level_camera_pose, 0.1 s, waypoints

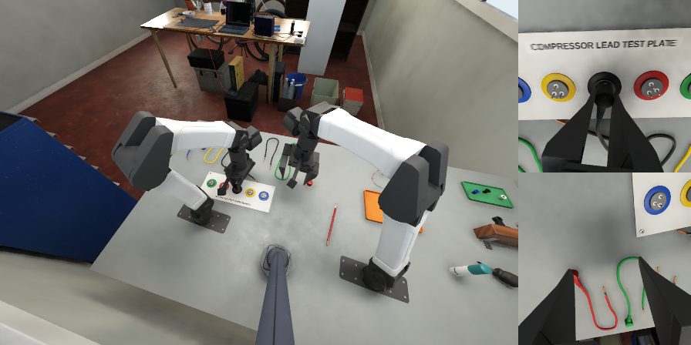R 124 522 329, -5 100 4, -96 -6 26, 75. L -92 600 348, 1 100 2, -88 0 48, 21. Camera 1434, 0 82 57, 100 0 0
R531630332495600504404494526075 L477650337501600502412500548021

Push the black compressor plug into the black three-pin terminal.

L477651337501600502412500548012
